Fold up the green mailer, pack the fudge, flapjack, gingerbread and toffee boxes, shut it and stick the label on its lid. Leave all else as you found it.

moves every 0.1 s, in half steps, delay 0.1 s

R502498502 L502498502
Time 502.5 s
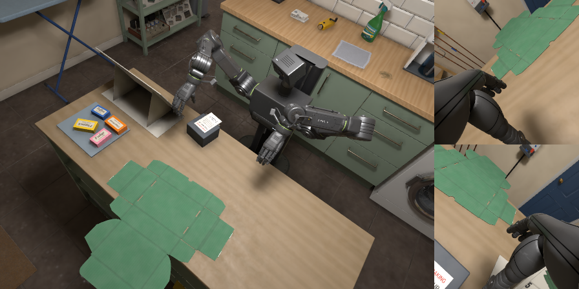C554 R495721458500600500437500422081t513490603i518589604m503590605r489590602l476588586e517699549 L579726408500600500563500578081t513510603i518411604m503410605r489410602l476412586e670693422

R502494502 L502496500
R502484502e500486498 L502486500e498486500
R502470500e500470498 L502470500e498470500
R502454500e500454498 L502452502e498454500
R502438500e500446496 L502438502e498446500
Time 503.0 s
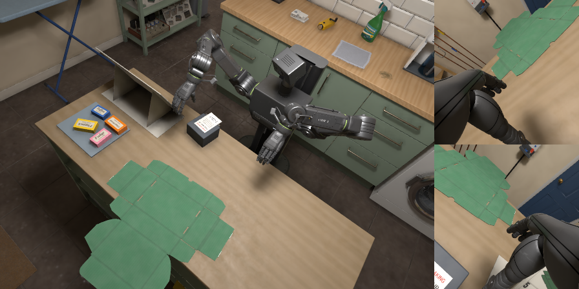C554 R495718458500600500437500422081t513490603i518589604m503590605r489590602l476588586e517695548 L579723408500600500563500578081t513510603i518411604m503410605r489410602l476412586e670690423

R502432502e500442496 L502432502e498444500
R502434502e500442496 L502436502e498444500
R502440502e500444498 L502440502e498444500
R502442500e500444498 L502444502e498444500
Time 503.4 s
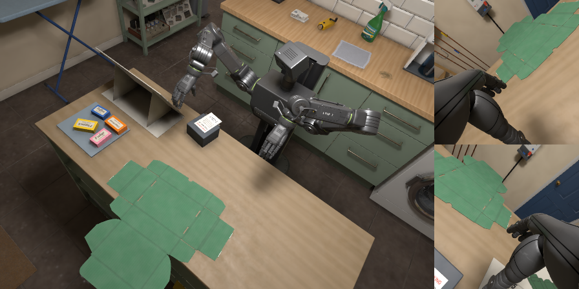C554 R495708458500600500437500422081t513490603i518589604m503590605r489590602l476588586e517686548 L579713408500600500563500578081t513510603i518411604m503410605r489410602l476412586e669680423

R502444500e500444498 L502444500e498444500
R502444500e500444498 L502444500e498444498
R502442502e500444498 L502442500e498444498
R502442502e500444498 L502442502e498444498
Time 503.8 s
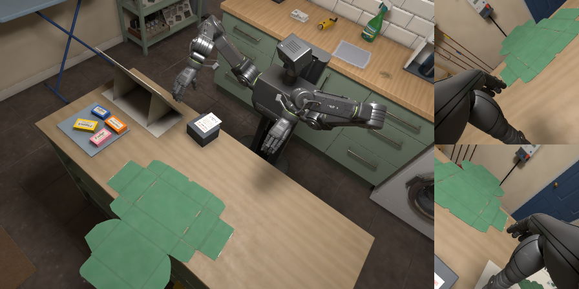C554 R495699458500600500437500422081t513490603i518589604m503590605r489590602l476588586e517677548 L579704408500600500563500578081t513510603i518411604m503410605r489410602l476412586e669671423

R502442502e500444498 L502444502e498444500
R502444502e498446498 L502444502e498444500
R502448502e498446500 L502450502e500446498
R502460500e496450502 L502460502e500448496
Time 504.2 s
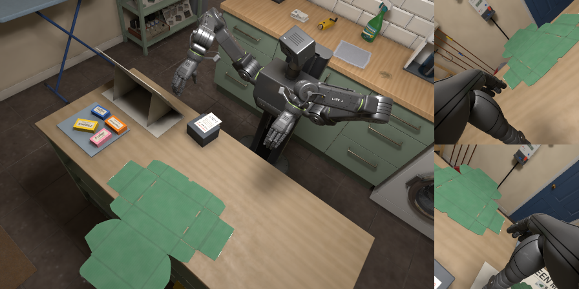C554 R495690458500600500437500422081t513490603i518589604m503590605r489590602l476588586e517668548 L579695408500600500563500578081t513510603i518411604m503410605r489410602l476412586e669663423

R502474500 L502474500
hold
L502494500
hold
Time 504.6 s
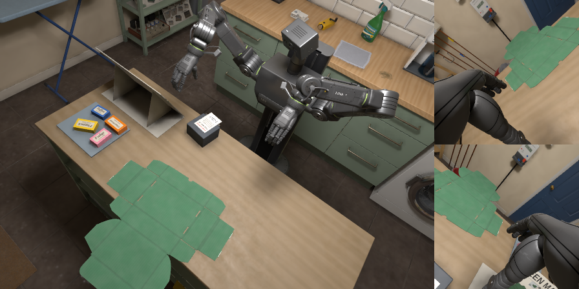C554 R495686458500600500437500422081t513490603i518589604m503590605r489590602l476588586e517664548 L579691408500600500563500578081t513510603i518411604m503410605r489410602l476412586e670658422

hold
hold
B506503504
B518508513
B531513521
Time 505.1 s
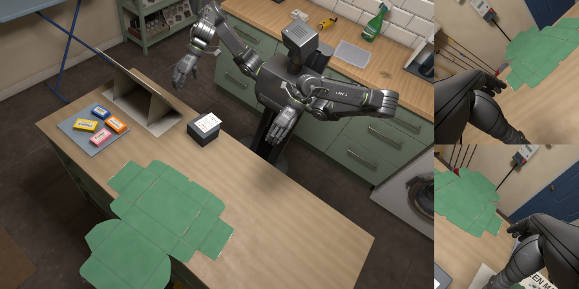C554 R495685456500600500438500422081t513490603i518589604m503590605r489590602l476588586e516664543 L580690407500600500562500578081t513510603i518411604m503410605r489410602l476412586e670658420

B536515524
B534514522
B524510516
hold
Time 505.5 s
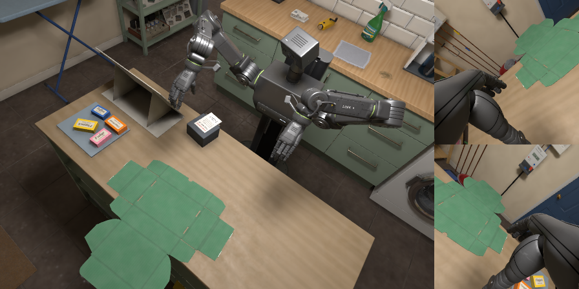C554 R495687430500600501443501418081t513490603i518589604m503590605r489590602l476588586e510664522 L582692386500600501557499582081t513510603i518411604m503410605r489410602l476412586e672658409

hold
hold
hold
hold
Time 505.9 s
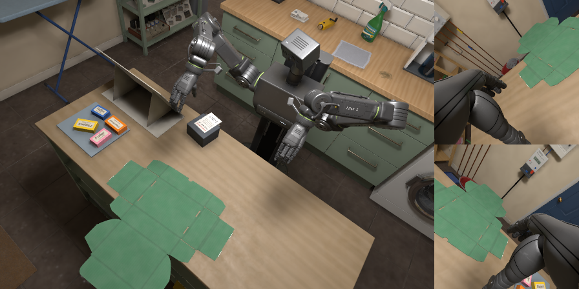C554 R496685432500600500443500418081t513490603i518589604m503590605r489590602l476588586e510664522 L584690389500600499557501582081t513510603i518411604m503410605r489410602l476412586e672658409

hold
R504498502
hold
hold
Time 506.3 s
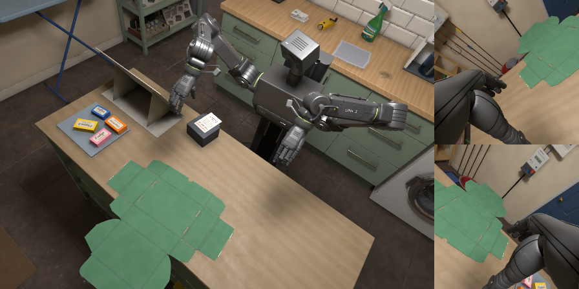C554 R495686430500600500443500418081t513490603i518589604m503590605r489590602l476588586e510664522 L583691387500600500557500582081t513510603i518411604m503410605r489410602l476412586e672658409

hold
hold
hold
hold
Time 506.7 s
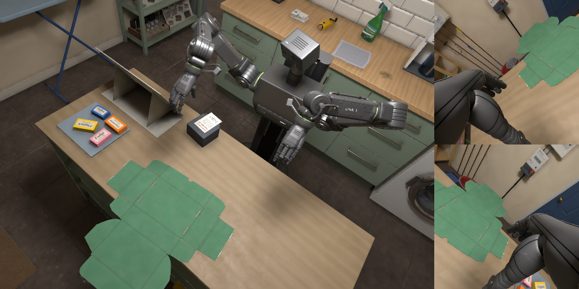C554 R495686430500600500443500418081t513490603i518589604m503590605r489590602l476588586e510664522 L583691387500600500557500582081t513510603i518411604m503410605r489410602l476412586e672658408

Lt506503499
Lt517512494
Lt516516492
Lt513513492
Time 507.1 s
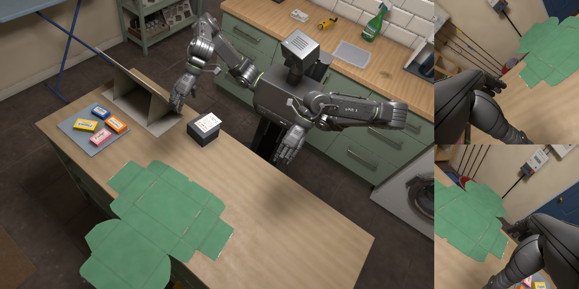C554 R495686430500600500443500418081t513490603i518589604m503590605r489590602l476588586e510664522 L583691387500600500557500582081t523517601i518411604m503410605r489410602l476412586e672658409

Lt513507493
Lt515505493
Lt513502495
Lt512500495
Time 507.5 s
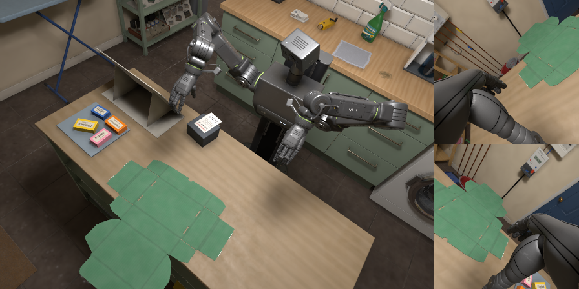C554 R495686430500600500443500418081t513490603i518589604m503590605r489590602l476588586e510664522 L583691387500600500557500582081t541526592i518411604m503410605r489410602l476412586e672658409

Lt515499493
Lt514499493
Lt511499495
Lt510499495
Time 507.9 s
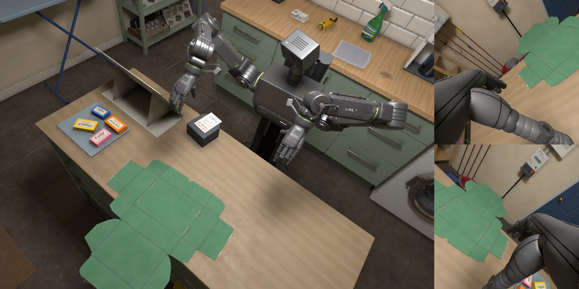C554 R495686430500600500443500418081t513490603i518589604m503590605r489590602l476588586e510664522 L583691387500600500557500582081t558525585i518411604m503410605r489410602l476412586e672658409

Lt511499493
Lt513500488
Lt513502485
Lt512501486
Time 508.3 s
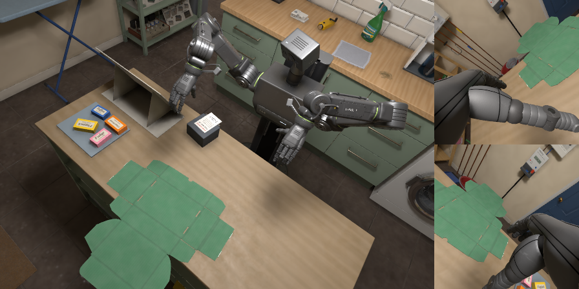C554 R495686430500600500443500418081t513490603i518589604m503590605r489590602l476588586e510664522 L583691387500600500557500582081t572519579i518411604m503410605r489410602l476412586e672658409

L504498502t509498489
Lt509497490
Lt509497488
Lt507497490
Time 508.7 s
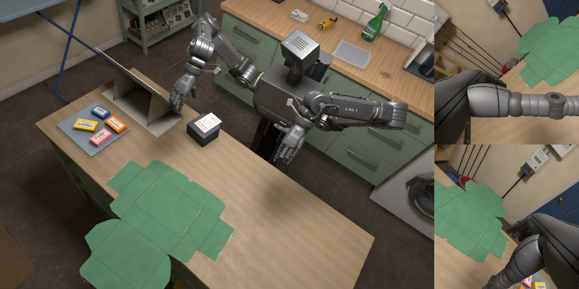C554 R495686430500600500443500418081t513490603i518589604m503590605r489590602l476588586e510664522 L583691387500600500557500582081t586515565i518411604m503410605r489410602l476412586e672658409

Lt508497485
Lt507496484
Lt506495486
Rt517490495 Lt505495487
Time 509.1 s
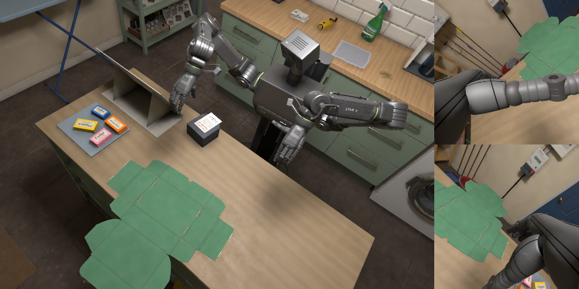C554 R495686430500600500443500418081t513490603i518589604m503590605r489590602l476588586e510664522 L584691387500600500557500582081t596509548i518411604m503410605r489410602l476412586e672658409

Rt517484492 Lt504496491
Rt515485491 Lt503496492
Rt513491493 Lt503495489
Rt515497494 Lt502497488
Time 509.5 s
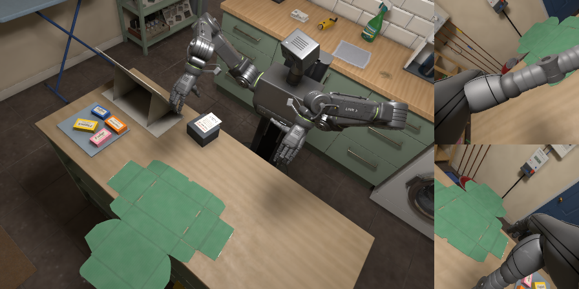C554 R495686430500600500443500418081t530475596i518589604m503590605r489590602l476588586e510664522 L584691387500600500557500582079t601503537i518411604m503410605r489410602l476412586e672658409

Rt514499495
Rt515499494
Rt512500495 Lt500500499
Rt512500494
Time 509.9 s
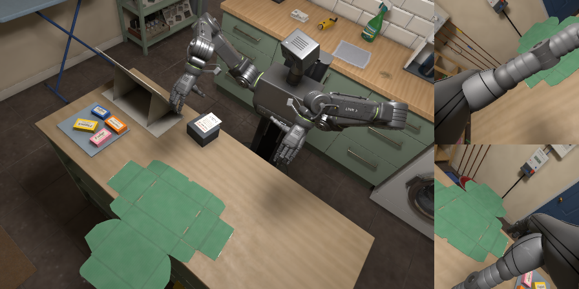C554 R495686430500600500443500418081t549476591i518589604m503590605r489590602l476588586e510664522 L584691387500600500557500582076t603499526i518411604m503410605r489410602l476412586e672658409

Rt515500490
Rt515501490
Rt514502491
Rt512503491
